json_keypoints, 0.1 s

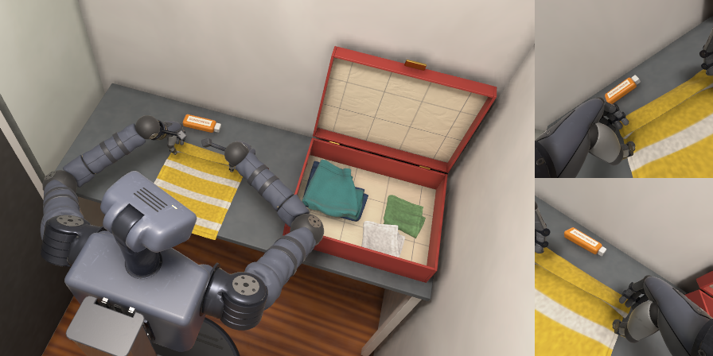R 611 -9 71, -6 12 -99, 100 1 -5, 31, tips 15 24 124, 21 70 125, 4 70 125, -13 71 122, -28 73 109. L 611 200 70, -5 -13 -99, -100 -1 5, 31, tips 15 -24 124, 21 -70 125, 4 -70 125, -13 -71 122, -28 -72 109. Base. Camera -316 -331 1484, 54 12 -83, 31 -95 7
{"right": {"points": [618.1, -23.7, 190.3, 586.0, -9.5, 72.7, 636.9, -9.0, 69.9], "thumb": [14.8, 24.0, 124.2], "index": [20.7, 69.7, 125.1], "middle": [3.8, 70.3, 125.0], "ring": [-12.6, 70.5, 121.6], "little": [-27.7, 72.6, 109.0]}, "left": {"points": [616.9, 215.1, 188.6, 585.3, 199.5, 71.1, 636.3, 200.1, 68.4], "thumb": [14.9, -23.9, 124.1], "index": [21.1, -69.8, 125.1], "middle": [3.8, -70.3, 125.0], "ring": [-12.7, -70.6, 121.9], "little": [-28.0, -72.5, 109.3]}, "base": [0.0, 0.0, 0.000]}

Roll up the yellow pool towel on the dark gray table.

{"right": {"points": [632.9, -23.8, 190.5, 592.4, -9.4, 75.6, 643.0, -8.8, 69.1], "thumb": [14.9, 23.8, 124.3], "index": [20.7, 69.4, 125.1], "ring": [-12.6, 70.6, 121.5], "little": [-27.6, 72.8, 109.0]}, "left": {"points": [632.5, 214.8, 187.8, 591.5, 199.6, 73.2, 642.2, 200.3, 66.4], "thumb": [15.1, -23.9, 124.0], "little": [-28.0, -72.7, 109.3]}}
